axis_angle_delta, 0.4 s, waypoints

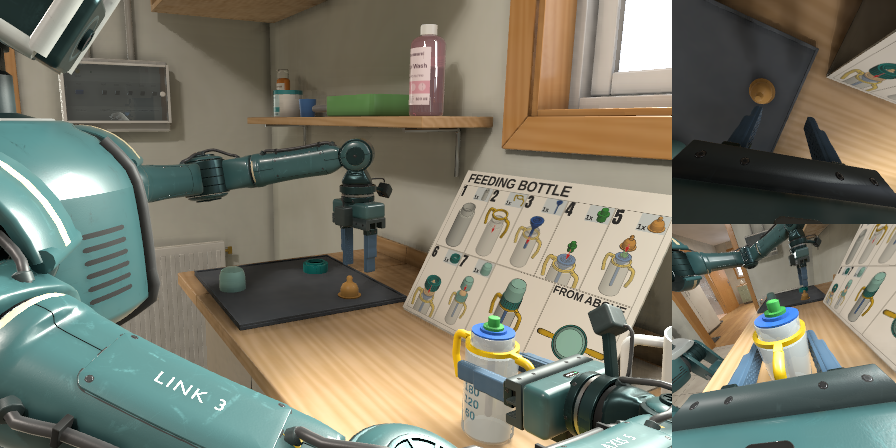R 533 -52 965, -30 95 -9, 95 30 1, 59. L 498 399 970, 2 -1 -100, 36 -93 1, 60. Base. Camera 230 -571 1244, 22 96 -19, 97 -22 0

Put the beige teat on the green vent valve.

right position: 0.0 0.0 0.0; gripper: 4.6
left position: -0.3 4.8 -0.9; rotation: 0.02 0.20 0.98 4.8
base: 0.0 0.0 0.0
